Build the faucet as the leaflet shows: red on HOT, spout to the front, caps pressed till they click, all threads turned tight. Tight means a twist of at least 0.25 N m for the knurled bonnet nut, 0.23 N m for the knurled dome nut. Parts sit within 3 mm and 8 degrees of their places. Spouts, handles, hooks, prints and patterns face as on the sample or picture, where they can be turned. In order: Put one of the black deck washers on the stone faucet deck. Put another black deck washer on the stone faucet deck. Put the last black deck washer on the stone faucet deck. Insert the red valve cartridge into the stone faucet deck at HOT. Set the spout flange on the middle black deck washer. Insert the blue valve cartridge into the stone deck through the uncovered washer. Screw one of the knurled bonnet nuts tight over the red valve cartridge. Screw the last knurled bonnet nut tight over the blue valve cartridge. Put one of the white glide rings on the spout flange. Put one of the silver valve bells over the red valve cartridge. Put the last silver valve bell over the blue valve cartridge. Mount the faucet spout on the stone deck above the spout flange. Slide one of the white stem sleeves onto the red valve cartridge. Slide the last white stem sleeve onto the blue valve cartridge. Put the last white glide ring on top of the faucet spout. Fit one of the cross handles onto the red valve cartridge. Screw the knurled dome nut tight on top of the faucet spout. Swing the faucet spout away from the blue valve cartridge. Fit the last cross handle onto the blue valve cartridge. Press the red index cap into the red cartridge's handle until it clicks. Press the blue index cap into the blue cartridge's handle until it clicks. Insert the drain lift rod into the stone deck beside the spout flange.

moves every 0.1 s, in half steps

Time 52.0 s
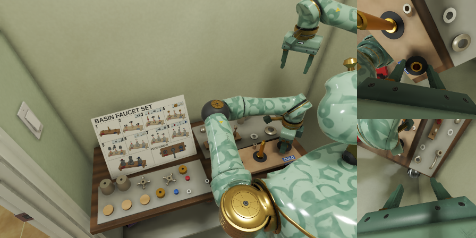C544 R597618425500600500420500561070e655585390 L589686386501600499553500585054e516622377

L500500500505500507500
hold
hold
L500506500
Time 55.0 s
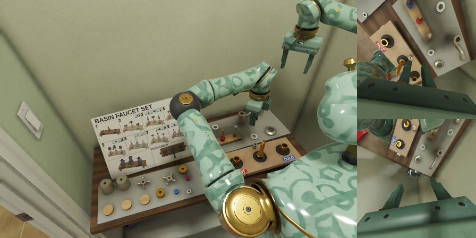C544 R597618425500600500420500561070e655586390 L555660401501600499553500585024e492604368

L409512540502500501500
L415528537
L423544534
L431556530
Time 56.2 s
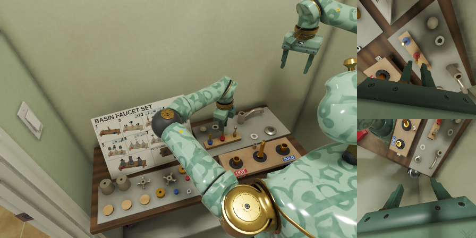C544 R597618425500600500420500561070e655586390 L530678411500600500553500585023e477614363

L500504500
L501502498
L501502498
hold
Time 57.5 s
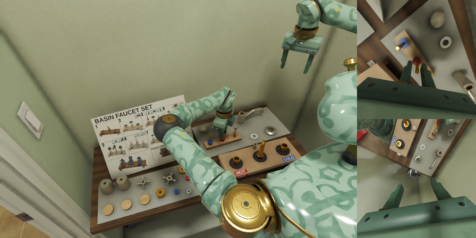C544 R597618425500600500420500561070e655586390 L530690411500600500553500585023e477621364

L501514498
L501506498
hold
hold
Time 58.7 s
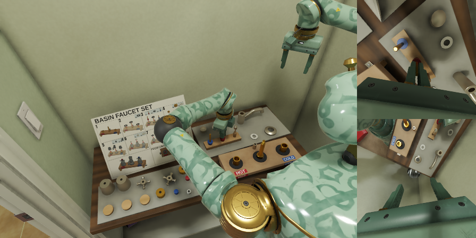C544 R597618425500600500420500561070e655586390 L531691411500600500553500585007e477623364

L500480497
L500464500
L501448498
L504440483
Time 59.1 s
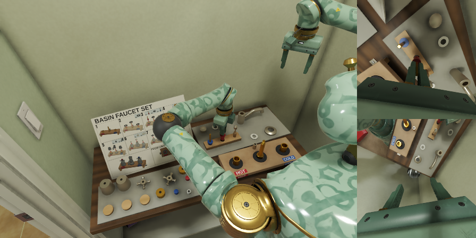C544 R597618425500600500420500561070e655586390 L531684411500600500553500585007e477618363

L510438464
L517446438
L522456413
L527464402
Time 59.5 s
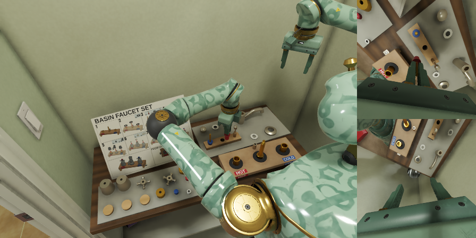C544 R597618425500600500420500561070e655586390 L533674402500600501553499585007e473612359

L528466397
L527470399
L524472405
L519478426
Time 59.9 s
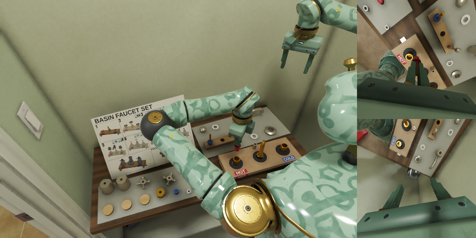C544 R597618425500600500420500561070e655586390 L540666378500600501553499585007e471609356

L514486451
L508496475
L504506493
L501512498
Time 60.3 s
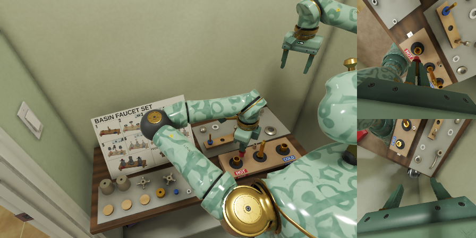C544 R597618425500600500420500561070e655586390 L542665371500600500553500585007e471608356

L500514500
L500512500
L500508500
hold
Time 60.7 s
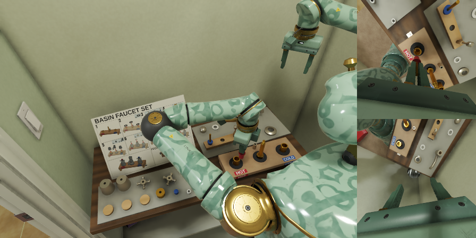C544 R597618425500600500420500561070e655586390 L542668372500600500553500585007e471610357

L500500497
L500500497
hold
hold
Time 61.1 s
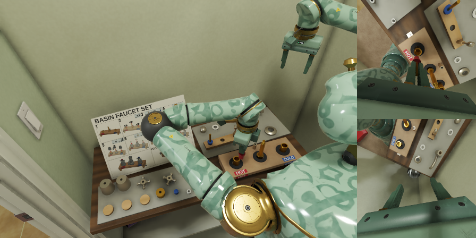C544 R597618425500600500420500561070e655586390 L542668371500600500553500585007e471610356

L492504503
L482510508
L481512510
L484514510
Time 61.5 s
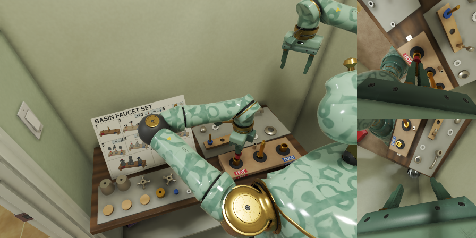C544 R596618425500600500420500561070e655586390 L538670373500600500553500585007e469611355

L490512505
L500510500
L504510498
L503512497
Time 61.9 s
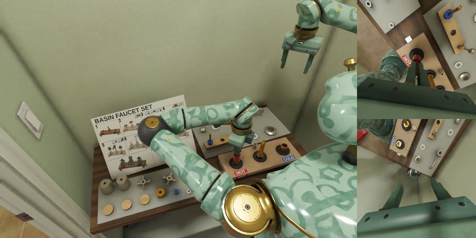C544 R597618425500600500420500561070e655586390 L538673374500600500553500585007e468613355

L501512498
L498512499
hold
hold
hold
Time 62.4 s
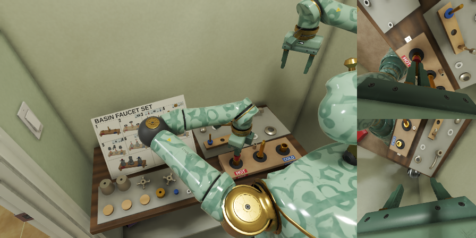C544 R597618424500600500420500561070e655586390 L538674374501600500553499585007e468614355

L498514499
L498520499
L498528499
L498532499
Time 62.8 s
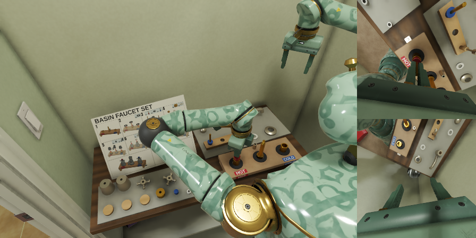C544 R597618424500600500420500561070e655586390 L538677374501600500553499585007e468615355

L498532499
L498532499
L498528499
L498524499
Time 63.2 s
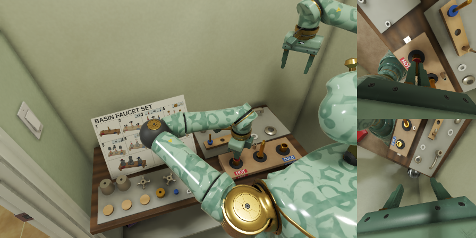C544 R597618424500600500420500561070e655585390 L538680374500600500553500585007e468617356

hold
hold
L498514499
L498504499499500502511
L498502499
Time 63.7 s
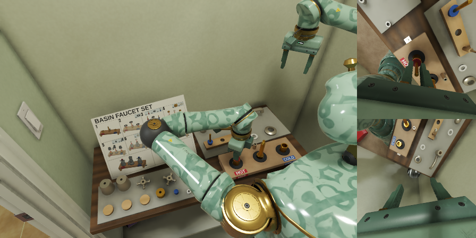C544 R597618425500600500420500561070e655586390 L538680374500600499553501585018e468617356

Le498492499
hold
L501496498
R500494500 L500494500
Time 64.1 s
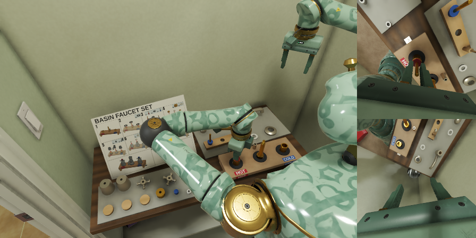C544 R597618425500600500420500561070e655585390 L538680374500600500553501585018e469616356

R500488500 L500488500
R500486497 L501484498
R500488497 L500486500
R498506499497500503500 L492490512500498500500
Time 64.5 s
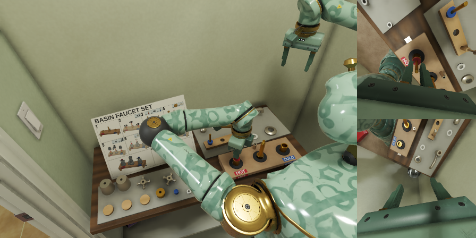C544 R597615424500600500420500561070e654584389 L538677374500600500553500585018e469614356

R496530499493500505500 L481494528500496500500
R494562498491500508500 L465496552500492500500
R493586496485500511500 L452496570500490500506
R491600495483500514500 L446494580500488500500
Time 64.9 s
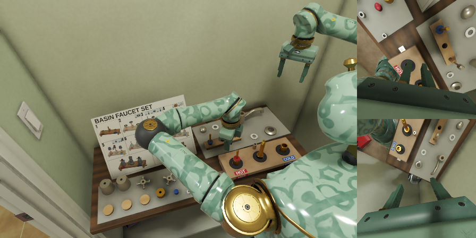C544 R595627424495600493420500561070e658593394 L531676384500600499549501587024e466614353

R488604495481500515500 L444492586500486500500
R488604495481500515500 L445492585502486501500
R490604494483500514500 L449492577503488500500
R490604494483502514500 L462494559503492500500
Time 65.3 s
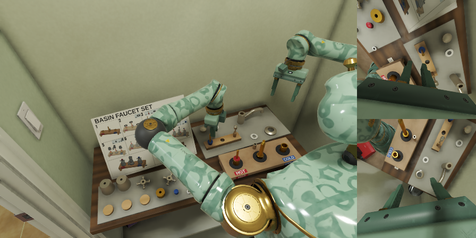C544 R593653423483596478420500561070e662610399 L518674404501600499539500592024e466614353

R488606495483500514500 L474498539502494501500
R490604494481500515500 L489508519
R490604494483500514500 L498516506
R490600494483500514500 L500520500
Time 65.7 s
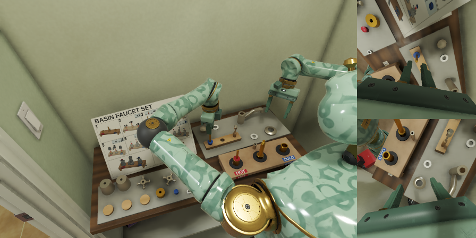C544 R590676422474590465420501561070e663627400 L516677408500600499538500593024e467615354

R490592496485500514500 L501518498
R493570496489502509500 L500510497
R495546496495502506500
R498524499497500503500
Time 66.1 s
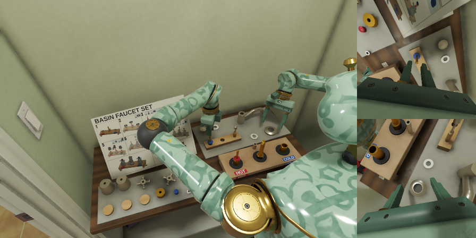C544 R589690422468585458421500561070e662637400 L516679407500600500538500593024e467616354

R500514500 L501500498
R500514497
R500516497
R500512500
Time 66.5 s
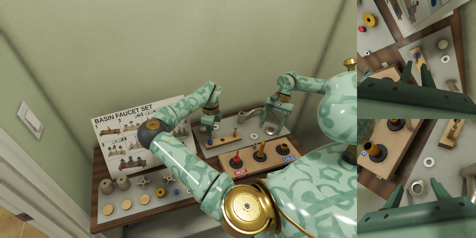C544 R589693422468585458421500561070e661639400 L516679407500600500538500593024e467616354

R500506500
R500504500
R501504498
hold
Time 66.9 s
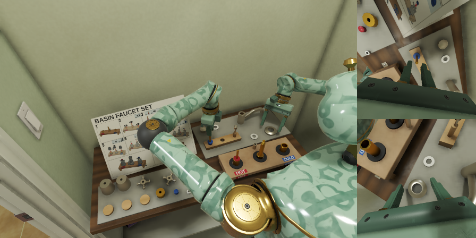C544 R589694422468585458421500561070e661640400 L516679407500600500538500593024e467616354

hold
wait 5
R503504500
R506512500
R506522500
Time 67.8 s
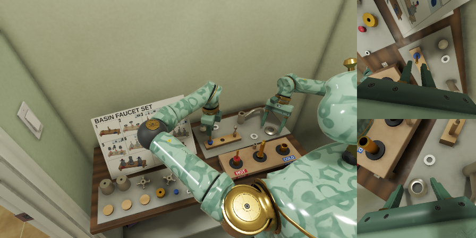C544 R589696422468585458421500561070e662640400 L516679407500600500538500593024e467616354

R503528500
R501524498
R501514498
R501506498
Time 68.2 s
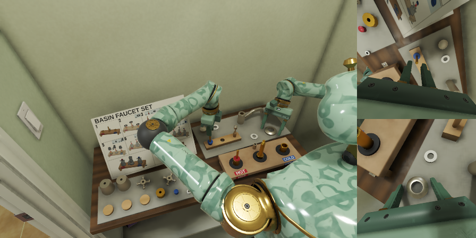C544 R590701422468585458421500561070e661643399 L516679407500600500538500593024e467616354

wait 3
R500500500
R500498500
hold
R500496497500500500476
R500496497
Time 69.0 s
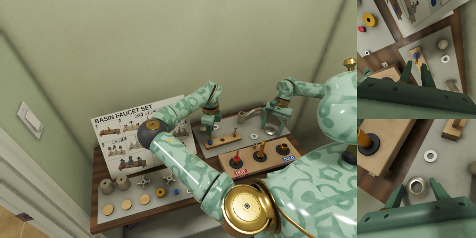C544 R590701422468585458421500561054e661643399 L516679407500600500538500593024e467616354

hold
hold
R500498500500500500492
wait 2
R501492498
R501484498
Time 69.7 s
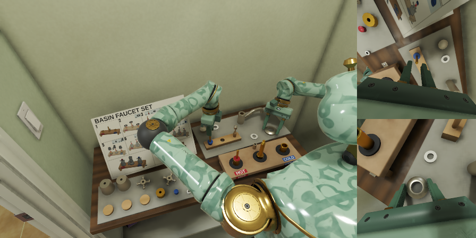C544 R590700422468585458421500561053e661642399 L516679407500600500538500593024e467616354

R500480500
R498480499
R494478492499498502500
R489474482499494502500
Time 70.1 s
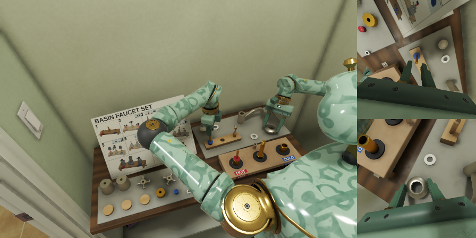C544 R589696422468585458420500560053e662641400 L516679407500600500538500593024e467616354

R479460469497490503500
R471444457495486503500
R465434451495484503500
R462428446495484503500
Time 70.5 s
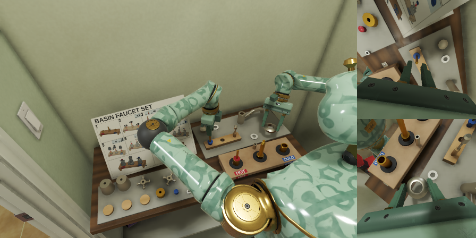C544 R584685413470583452415500553053e660636401 L516679407500600500538500593024e467616354

R461426445493484505500
R462428443492482503500
R462428446492482503500
R462428446495482503500
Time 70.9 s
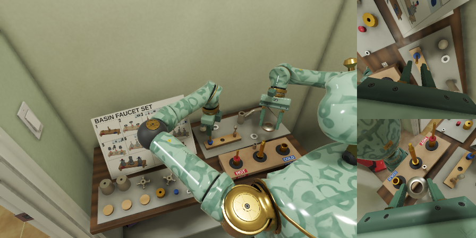C544 R575670402475580445409500541053e654631402 L516679407500600500538500593024e467616354

R464432447495484503500
R468438451493486502500
R478454465495490503500
R484470478496494502500
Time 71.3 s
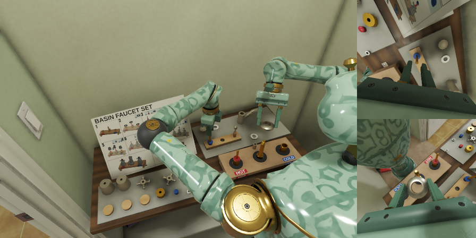C544 R569658392480577440405500532053e647626404 L516679407500600500538500593024e467616354

R494488489
R498502496500498500500
R501512498
R500514500
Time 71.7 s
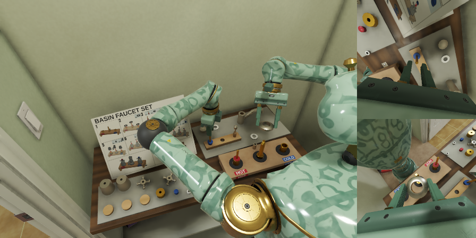C544 R568657390481577439405500530053e646626404 L516679407500600500538500593024e467616354

R500512500
R500508500
R501504498
hold
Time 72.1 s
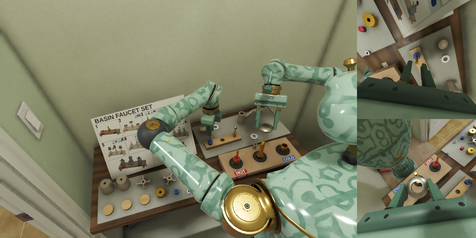C544 R568659391481577439405500530053e646627404 L516679407500600500538500593024e467616354

hold
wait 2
R498500493
R495502485
R491504474
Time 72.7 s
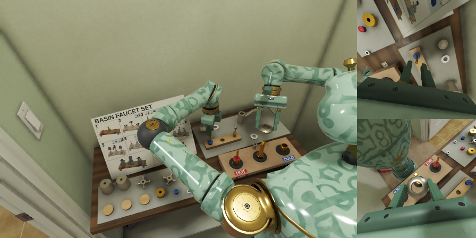C544 R567659389481577439405500530053e646627404 L516679407500600500538500593024e467616354

R489506467
R489510461
R489514464
R492524472
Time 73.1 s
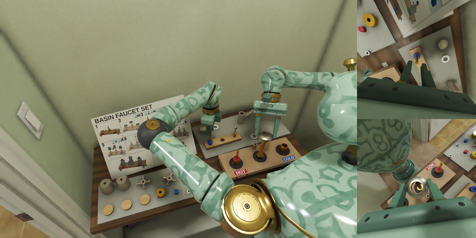C544 R565662382481577439405500530053e645630404 L516679407500600500538500593024e467616354

R494538482
R497554492
R500562497
R500564500
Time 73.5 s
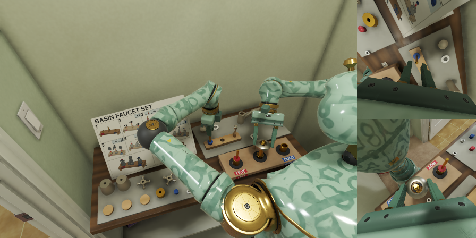C544 R564673379481577439405500530053e645637403 L516679407500600500538500593024e467616354

R502558501
R503544500
R500528500
R501514498
